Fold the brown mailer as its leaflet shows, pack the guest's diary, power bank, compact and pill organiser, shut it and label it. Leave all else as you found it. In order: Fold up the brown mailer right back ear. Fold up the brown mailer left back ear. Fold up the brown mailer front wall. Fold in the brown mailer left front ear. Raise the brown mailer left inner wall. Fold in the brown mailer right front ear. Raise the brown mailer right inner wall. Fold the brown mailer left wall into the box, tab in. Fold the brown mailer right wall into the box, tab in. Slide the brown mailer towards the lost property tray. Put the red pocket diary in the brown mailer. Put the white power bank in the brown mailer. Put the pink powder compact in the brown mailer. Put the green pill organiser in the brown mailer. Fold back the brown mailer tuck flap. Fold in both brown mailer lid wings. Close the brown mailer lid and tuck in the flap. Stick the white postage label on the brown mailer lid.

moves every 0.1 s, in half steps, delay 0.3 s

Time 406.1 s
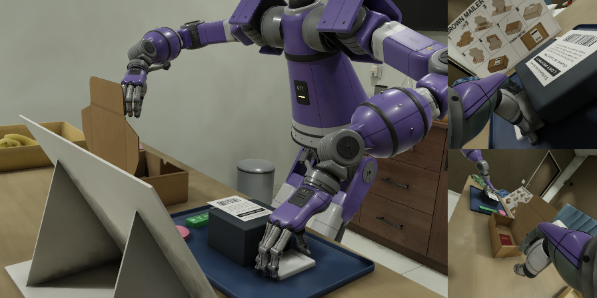C514 R440567588499597476495476403030t515525624i521569625m504569626r488570622e476512685 L533604442500600500579500561096t515508623i521395624m504399625r488400622e615523481

Lt500487503m500502501r500501500
Lt500487503i499508502m500503501r500502500
Lt500486502i499509502m500504501r500503501
Lt500486502i500510502
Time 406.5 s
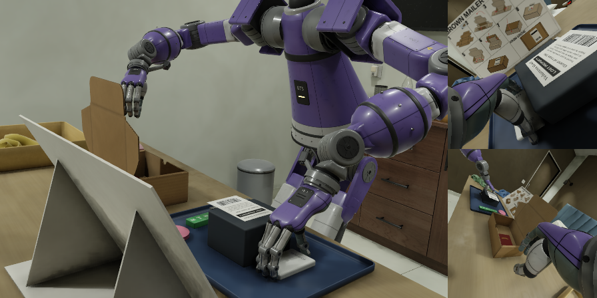C514 R440567588499597476495476403030t515525624i521569625m504569626r488570622e476512685 L533604442500600500579500561093t515506624i521399625m504398625r488399621e615523481

Lt499484502i500511502r500504501
hold
Lt500482502i500512502m500504500r500503500
Lt500480502m500505500
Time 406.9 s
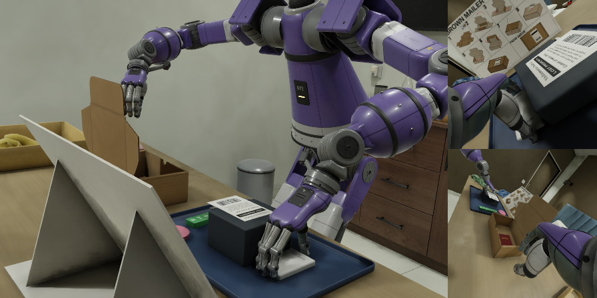C514 R440567588499597476495476403030t515525624i521569625m504569626r488570622e476512685 L533604442500600500579500561092t515505625i521399625m504398626r488400622e615523481

Lt500479502i499513502
L502482499r500504501
L502448499
L500412496
L502388495
